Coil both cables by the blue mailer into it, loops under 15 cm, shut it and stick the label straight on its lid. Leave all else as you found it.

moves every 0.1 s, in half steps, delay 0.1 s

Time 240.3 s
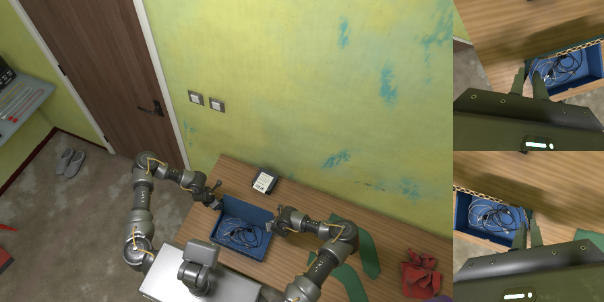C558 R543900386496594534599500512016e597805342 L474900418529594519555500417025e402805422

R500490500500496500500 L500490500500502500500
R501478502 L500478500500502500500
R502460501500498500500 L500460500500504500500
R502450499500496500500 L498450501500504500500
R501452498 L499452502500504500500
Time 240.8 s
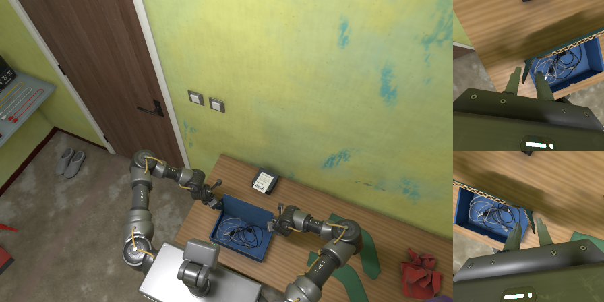C558 R544896387494594534599500517030e598802341 L474896419529594517550500414030e401802422

R499464498500496500500 L500464500
R500480500 L500480500
hold
hold
hold
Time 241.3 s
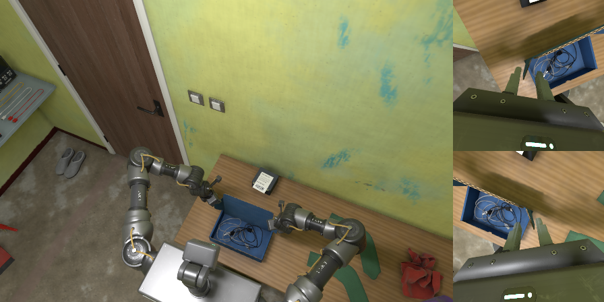C558 R544889386493594534598500519030e599796340 L474889419530594517549500413030e400796422

hold
hold
hold
R498500501
hold
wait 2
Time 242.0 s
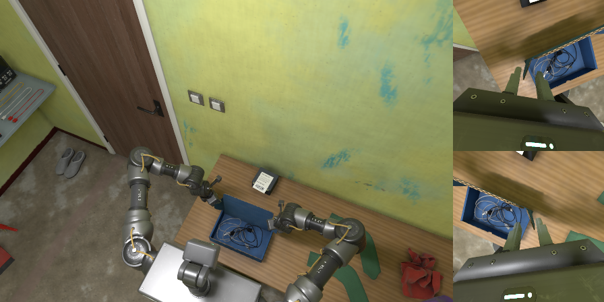C558 R544889387493594534598500519030e599796341 L474889419530594517549500413030e400796422

R504500499496506507497 L498500501493496498497
R506500498492512515489 L495500504484488494489
R512502499487522529500 L492502507470478490500
R516502497484530540486 L490504509458468485492
R520502498480536547500 L486504510451462483500
R520502498480538552495 L487502512447460482495
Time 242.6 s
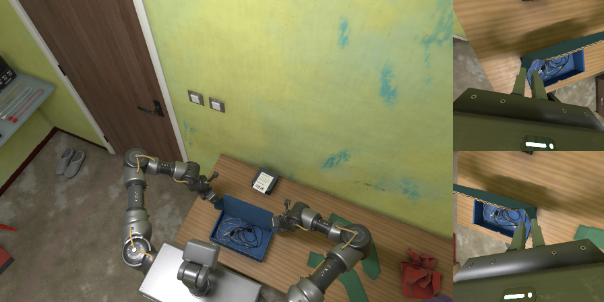C558 R546889386482594528598517506011e605799334 L472889420534594505559483421011e393798421

R520502498478538552500e539532439 L484502511447460482500
R521504500479538550495e532532445 L487504512449462483495
R515514502483532540500e520534461 L490514507458468485500
R506528500488522531500e512538469 L495526504470476490500
R498538499495512518500 L499538498484486494500
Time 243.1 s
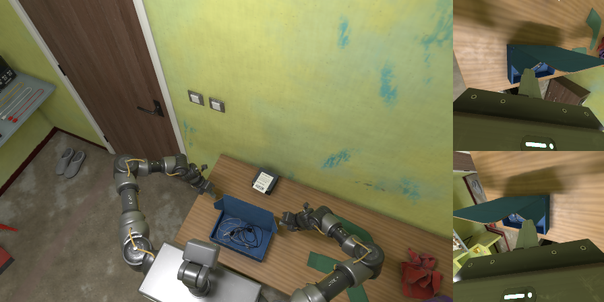C558 R551890386453585523581552472000e613806321 L470891422549585480574448457000e382806417

R493546496 L504546493493494496500
R486544494 L506544484
R479534492 L508534479500500500500
R472520489500500500500 L511520474
R469510486 L511510468
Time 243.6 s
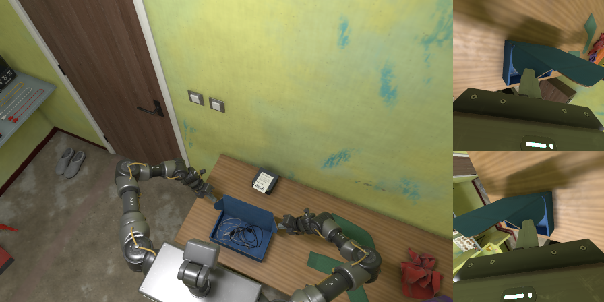C558 R548900385448582523575557466000e612814320 L470900420552582476575443467000e382813416

R467506487 L511506466e504504501
R468506489 L511506466e504502501
R467508487 L511508468
R470510484 L509510466
R472514477 L502516464
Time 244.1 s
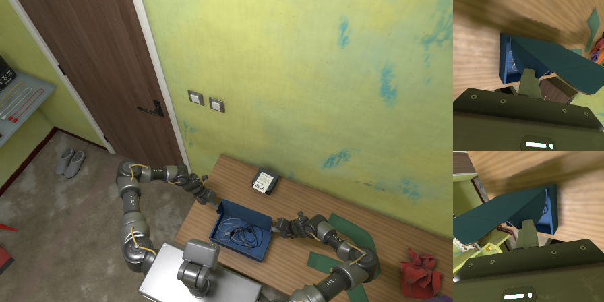C558 R541902382448582523575557466000e611817321 L473902413552582477575443466000e383815416

R477520469 L493520462
R477526465 L488526460
R479530464 L486530460
R482530468 L488530466
R486530473 L490530472
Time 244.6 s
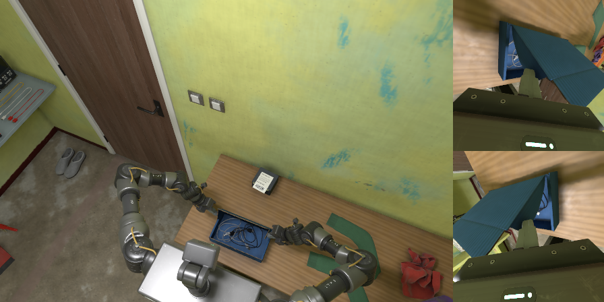C558 R536906375448582523575557466000e611821319 L471906404552582477575443466000e381818414

R489528478 L493528475
R490526480 L494526479
R491524484 L494526481
R491526484 L495526483
R492526486 L495526483
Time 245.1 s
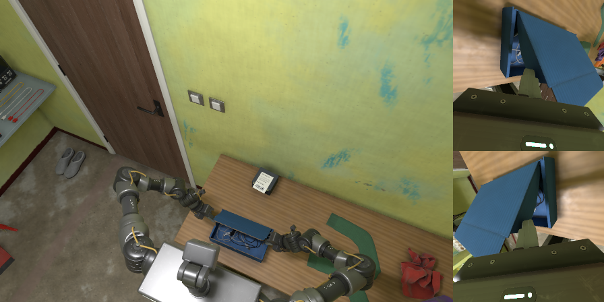C558 R533912369448582523575557466000e611826316 L468913398552582477575443466000e379823413

R492528486e496514499 L494528485
R494528487 L494528487
R495528489 L496528487
R495528489 L497528488
R493530490 L497530488
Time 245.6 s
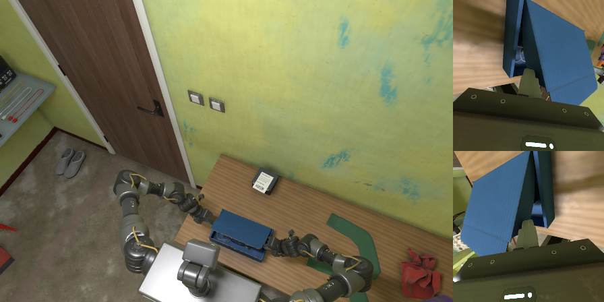C558 R531918365448582523575557466000e610830315 L467919394552582477575443466000e378827411

R493530492 L497530490
R496530493 L497530490
R496530493 L498530492e510514497
R496530495 L498530494
R500528494 L496528495
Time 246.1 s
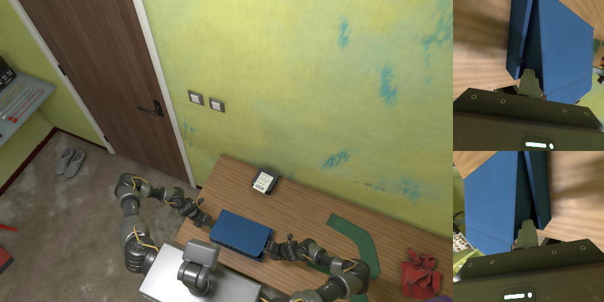C558 R530925363448582523575557466000e609835314 L466925392552582477575443467000e379831410

R506524492 L491524498
R516514489 L480514504
R523506485 L473508508
R523502485 L473502508
R519498488 L479498506
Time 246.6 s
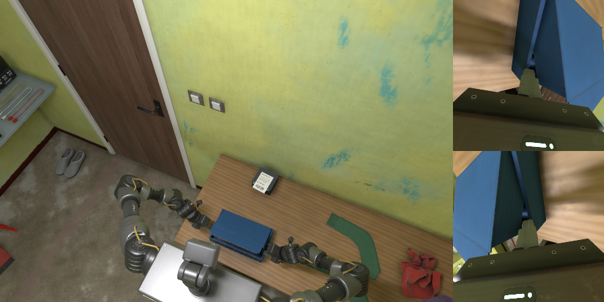C558 R532930361447582523575558466000e609837312 L462930392552582477575443466000e377833408

R511498495
L495500504
hold
hold
hold
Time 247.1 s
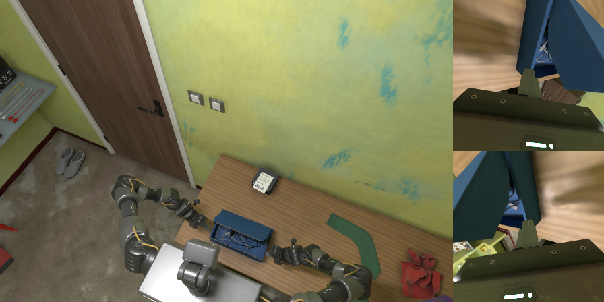C558 R535929359447582523575557466000e610836310 L460930393552582477575443466000e375832408

R503484495 L498484509500500500510
R507466488 L496464522500500500525
R512434478 L490432545
R514410469 L488410558500502500534
R511398466496500499500e535430477 L490400565501508496500
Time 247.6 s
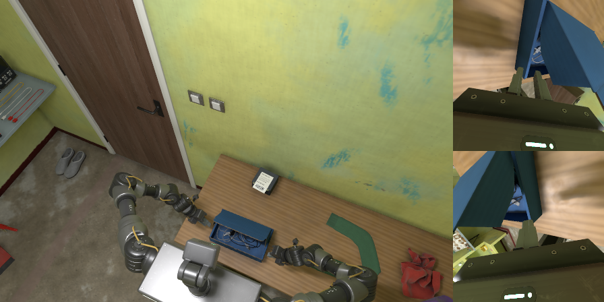C558 R537921356448582523575557466000e613832307 L458922399552582477575443466030e373828409

R502406464490500501500 L499410561502520493518e497434518
R488426466480498502500 L511432553502536487500
R476446467471496502500 L522458541503548482513
R466460470467494501500 L532476532502558479500
R463464471465494500500 L534482530503562476512
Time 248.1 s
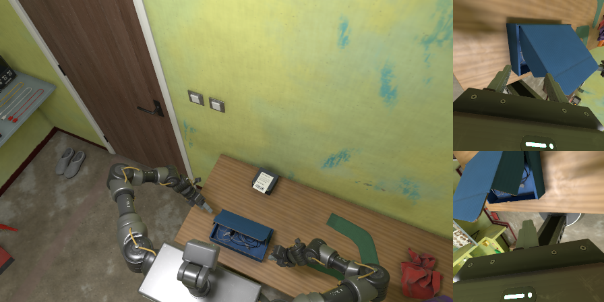C558 R535902348447584512575553460000e618818306 L460904411553577465558437448068e374815413

R460466470463494500500 L535482527505566476500
R459466468463496500500 L533482526505566476513
R459464468463496502500 L533484526505566476500
R462464469463496502500 L533484526505564474512
R461466472465494502500 L536486525505562476500
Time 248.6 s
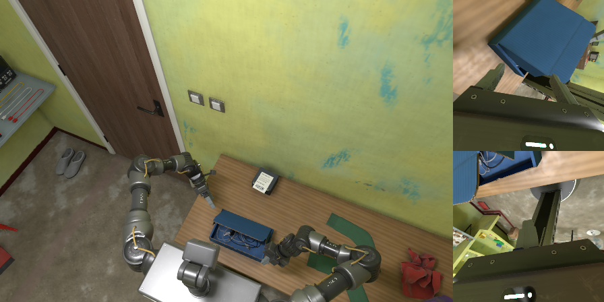C558 R525894341446583485576540449000e612813320 L468900418542569441509432427100e397811420

R458470477467494501500 L541488519504558478504
R445478489471496502500e457496560 L559494504503548482500
R433488507476498503500 L579502485502534487500
R422500525480498504500 L604512464502518493500
R412508536485500504500 L620520448
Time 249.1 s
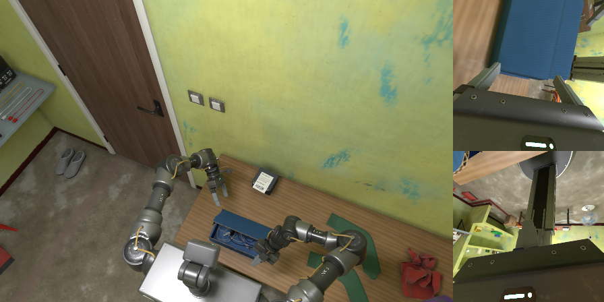C558 R513889338446576464577528443000e603811335 L482899419527565429470436429110e428810420

R408514543489500505500 L627524442
R412516542491500505500 L621526444
R424514539493500504500 L596534449
R437514533495500504500 L567546458
R451514527e454510528 L531558472
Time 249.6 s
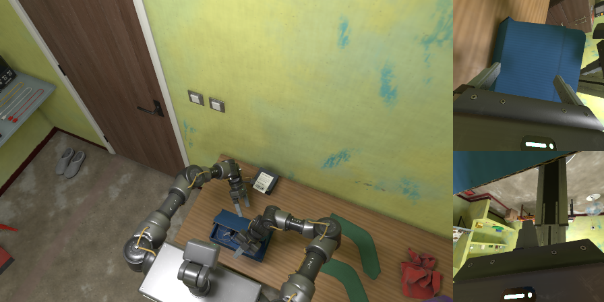C558 R493892348443570457576525441000e585819349 L509905406526565429468436430110e449818412

R463514523 L508566479
R477516521 L494566485
R485518519 L493562483
R495524518 L494556485
R503528518 L494552487502500499500
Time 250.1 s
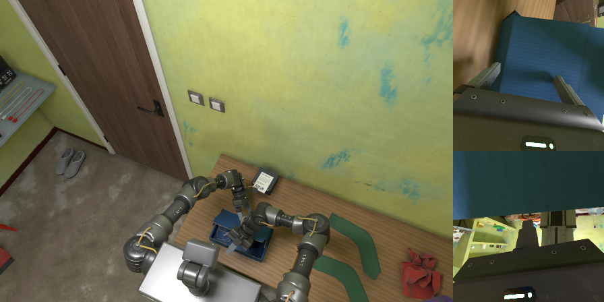C558 R486896353443569456576525441000e576821355 L511920402526565429468436430110e455831405

R507528519 L494542487
R509524518 L494534487
R510518520 L495522489
R510516520 L495514491
R507510517 L496506493
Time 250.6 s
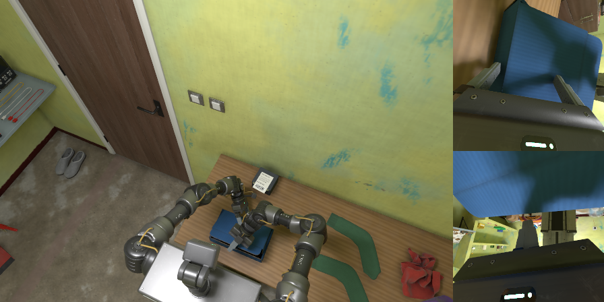C558 R488902358443569456576525441000e574823355 L509928398526565429468436430110e456838401

R505506511
L496502495
hold
hold
hold
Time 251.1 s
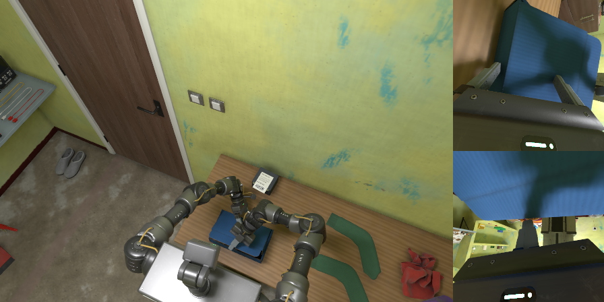C558 R489903360443570456576525441000e573823356 L509929398526566429468437429110e454838402

R498504499
R497508497
R496516495
R498520492
R497526490
R495528491
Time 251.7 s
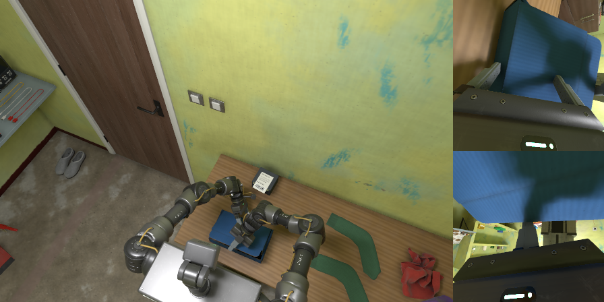C558 R488905359443570456576525441000e572825355 L509929398526566429468437429110e454838402

R496530493502500499500
R496532495503500497500
R499532498507502496500
R502534501509502495500
R504534507515502494500
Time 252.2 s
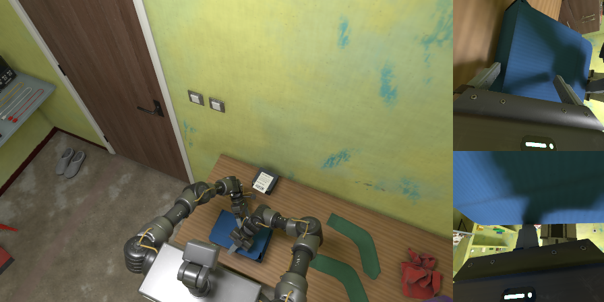C558 R487912357444571457577526441000e570830355 L509929398526566430468437429110e454838402

R505536511518500491500
R508536514522500489500
R509538518524502489500
R513538523528504488500
R515536529533502484500
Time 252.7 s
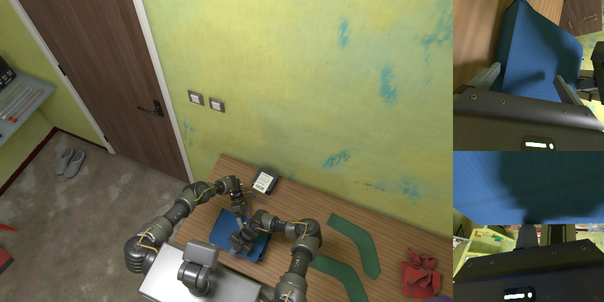C558 R487920356448579467579529445000e570833354 L509929399527567431468439427110e454837403

R518534534540502480500e501494502
R520534542546504478500e499494502
R524530547550504477500
R525526549552504477500 L495498470490502503500
R520516540548502478500 L496500480496502501500
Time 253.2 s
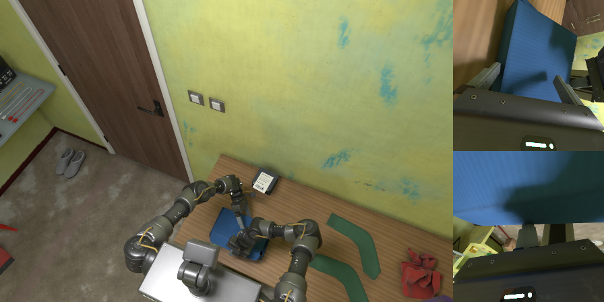C558 R489928361459591492583533454000e569833353 L509929400528568432468440427110e454837403

R520508532544502481500 L497502490502502499500
R520498532541500482500 L496504493503502497500
R520492527537502483500 L495506491505500496500
R515492523526502488500 L495512489513500494500
R511496516517502493500 L495516489521502492500
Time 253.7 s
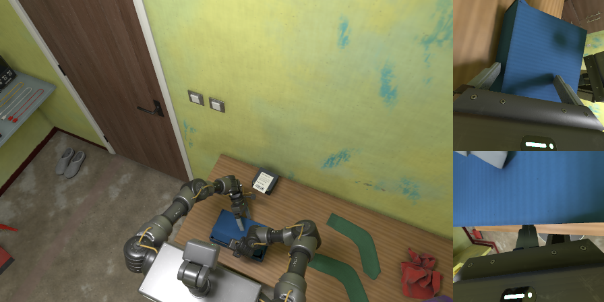C558 R493930367474593524588534465000e568835353 L509929398528569433467442426109e451835405

R504502507509500495500 L495520489528502488500
R501506496 L495518489532502487500
R494502485e492504502 L495516489530500487500
R492494479e492502502 L495514491524500489500
R496486472e499498502 L496510493517500493500
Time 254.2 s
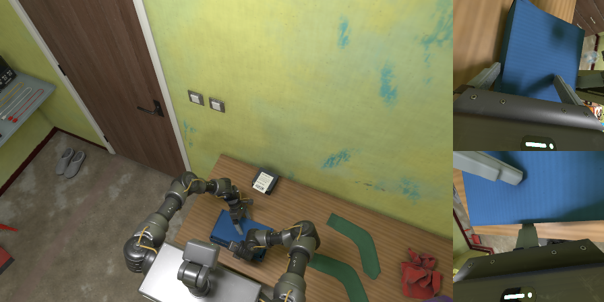C558 R493930367477592531589533468000e567836353 L508932396535578448462461416110e441831411

R504482463e508498498 L497508497513502494500
R519476457e519492494 L499508496513502494500
R529472456e531486493 L499510496513500494500
R542468457e542480488 L497510497513500496500
R551466460e551476483 L498508499513500494500
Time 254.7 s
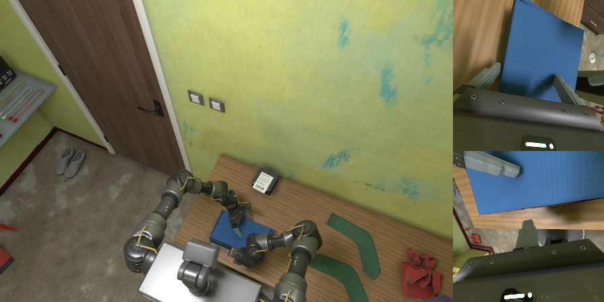C558 R495925359477592531589533468000e570835353 L508933395539582457460473412109e436831413

R564460461e564466477 L498508499513500494500
R570456463e573462471 L498508499513500494500
R566458468e570462469 L498508499512500497500
R553468474500500500500e558472469 L499506498510500497500
R533480484e538482479
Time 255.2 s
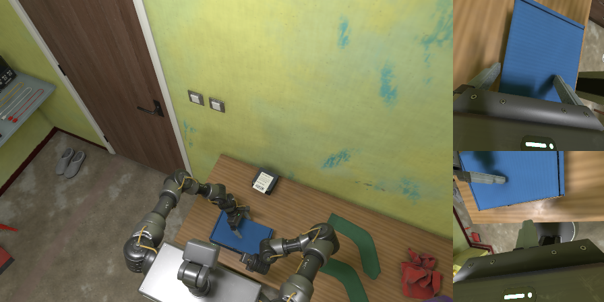C558 R510916350477592531589533468000e585827347 L508935395543583465460483410109e434831414

R517488493e519490488 L500498500
Re505498496 L499486502
L493470506502500499489
L482452511
L468440513500500500474
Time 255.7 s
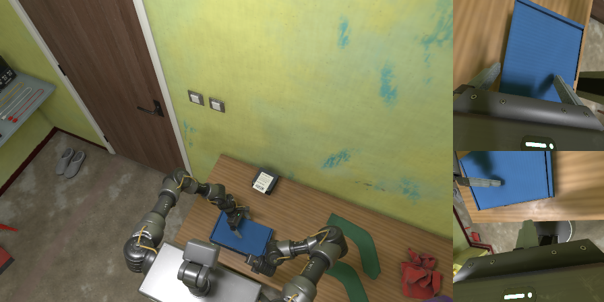C558 R515913348477592531589533468000e590825344 L507932396543584467460486410110e432829415

L456432515
L451434516500502500495
L456446515
L469462509
L486482502
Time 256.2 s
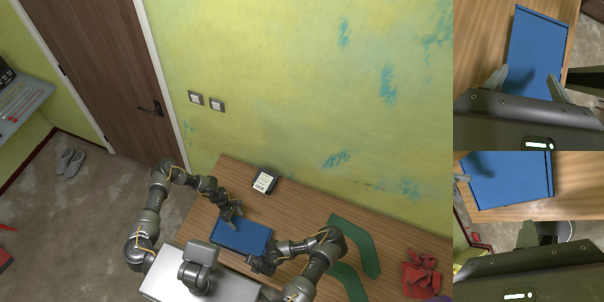C558 R514913348477592531589533468000e590825344 L498918399543584468459486410080e421816420

hold
L500500500
hold
R500500500
R505498503 L502498501498494499500
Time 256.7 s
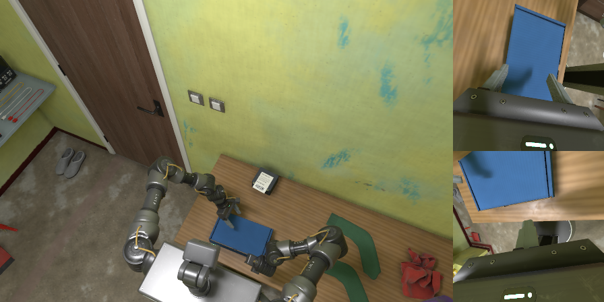C558 R514913348477592531589533468000e590825344 L496915400543584467459486410080e419815421

R514494506497500497500 L508494506493486496500
R530488516492500494510 L517486514486470489493
R546480528487500491500 L523476522479454485500
R559474537482502489518 L528470531472438481487
R566470541481502485500 L533466534467432478500
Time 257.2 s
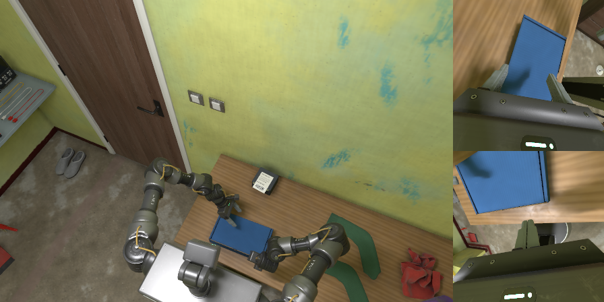C558 R519911350480594527590529466007e591818345 L499913402553579469474480405080e413818420

R570470540479502485508 L536466538466428476493
R572470540479500485500 L536464539468426476500
R572470540479500485508 L534464540468426476494
R570468540481500485500 L533464542468428476500
R566470539482502487506 L531470543466428476494
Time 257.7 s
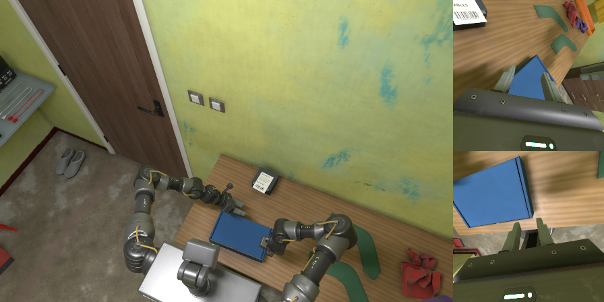C558 R536904360491599512592513462034e593801346 L507905411579561490523455414054e398829416

R555474532484502488500 L529478544466428476500
R540482524489500491500 L529492542468426476494e501564468
R523490514 L529504542468426476500
R512496505497500497500 L527516542468426476494
L527522544466428476500
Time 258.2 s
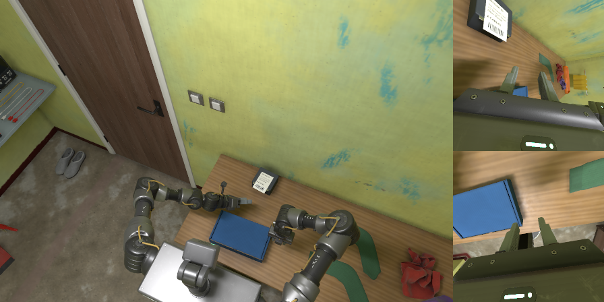C558 R547898367500600500592500461040e592792347 L514901421585547525553428455042e396844409

R500500500 L525528543467428478494
L524528541469428478500
L521532538469430480495e573566450
L520536534471434479500e579556450
L515546529477444484500
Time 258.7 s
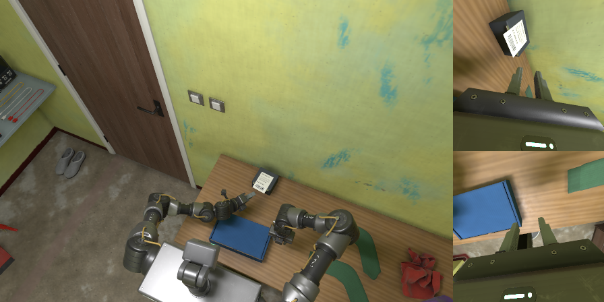C558 R548898367500600500592499461040e592792347 L519907432568544559549413509025e408861397

L510560520482454487500
L506566515485466492500
L505570509488474493500
L504560507492480494500
L503548503494486495500
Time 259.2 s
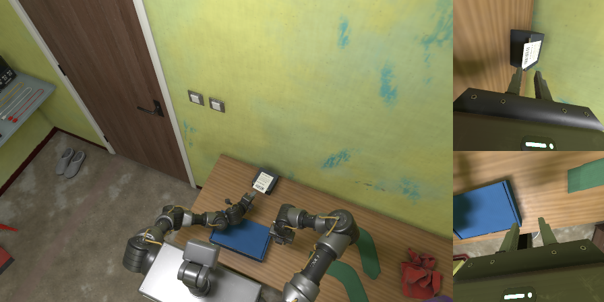C558 R548898367500600500592500461040e592792347 L522920437549549572531413538025e423870387

L503524503498492499500
L500512500498496501500
hold
hold
hold
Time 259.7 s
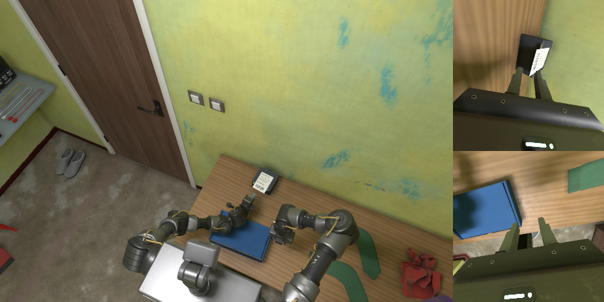C558 R548898367500600500592500461040e592792347 L522927438544550574526413543025e428873382

L505500503
L507502510
L512506519
L514508527
L518508532
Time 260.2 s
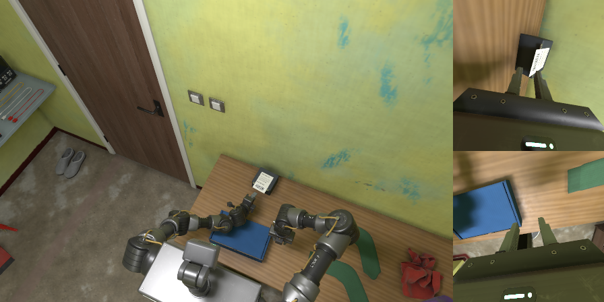C558 R548898367500600500592500461040e592792347 L523928440544550574526414543025e430872382

L518508534
L518510532
L517510530
L515508525
L512504519
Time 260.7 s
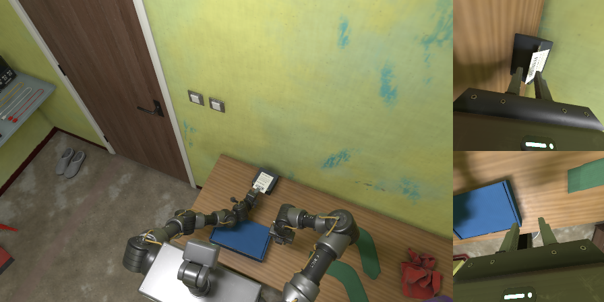C558 R548898367500600500592500461040e592792347 L527930448544550574526413543025e438870382

hold
L501500504
hold
L500500500500500500475
L500500500
hold
